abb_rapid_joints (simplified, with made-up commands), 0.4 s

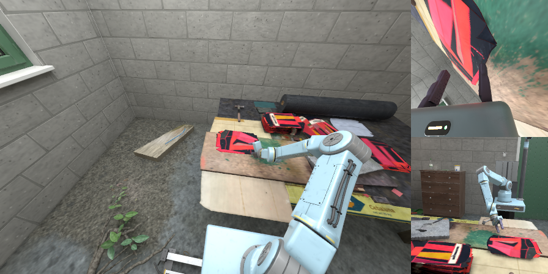R joints 35 66 34 102 -30 -15 -111, 674 -35 650, 61 37 -70, -59 -38 -72, 58. Torso joints 393. Base. Camera 22 197 1385, 71 11 -69, 15 -99 0
MoveAbsJ [35.4,65.5,33.7,102.4,-30.3,-15.0,-110.7], v10, fine, tool0;
g_MoveTo 58.0;
Set_torso [393.1];
Set_base [0.0,0.0,0.0];

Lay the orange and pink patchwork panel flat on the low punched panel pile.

MoveAbsJ [40.0,54.4,34.1,112.5,-29.2,-12.8,-108.1], v300, fine, tool0;
g_MoveTo 69.2;
Set_base [0.0,-0.2,0.0];
